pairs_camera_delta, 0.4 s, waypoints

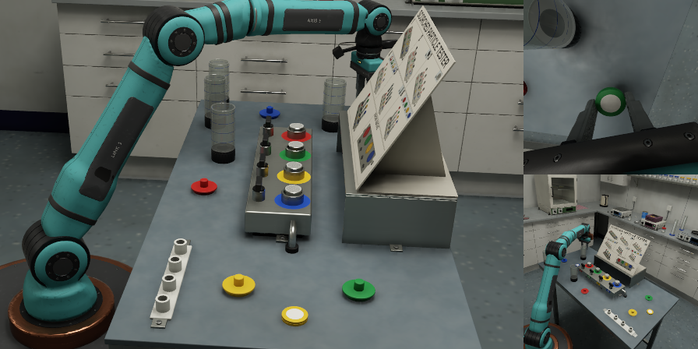R 282 -210 2023, -2 89 45, -34 -43 84, 43. Base. Camera 753, 2 -90 -44

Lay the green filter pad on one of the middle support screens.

position x=-37 y=-77 z=-81 rotation rx=+0.1 ry=-6.0 rz=-2.9 grip=-10 | base forward=+0 left=+0 turn_left=+0.0
